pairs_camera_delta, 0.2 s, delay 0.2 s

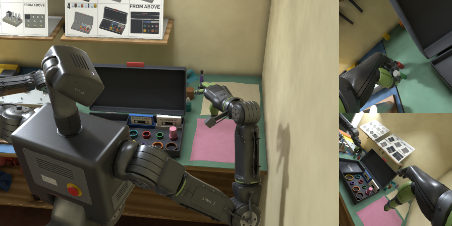R 117 -20 1349, -21 34 91, -41 -88 24, 96, tips 15 -12 123, 21 106 124, 4 106 125, -13 107 122, -28 104 102. L -443 -36 1761, 4 78 63, -15 63 -77, 13, tips 16 -32 124, 21 -62 125, 4 -59 125, -12 -55 121, -28 -57 110. Base. Camera 1953, -4 -77 -63

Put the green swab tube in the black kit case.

R: position x=+0 y=+0 z=+0 | L: position x=+0 y=-1 z=-1 grip=-13 thumb thumb_x=+0 thumb_y=-12 thumb_z=-3 index index_x=+0 index_y=+8 index_z=-2 middle middle_x=+0 middle_y=+6 middle_z=-2 ring ring_x=+0 ring_y=+1 ring_z=+0 little little_x=+1 little_y=+1 little_z=+0 | base forward=+0 left=+0 turn_left=+0.0
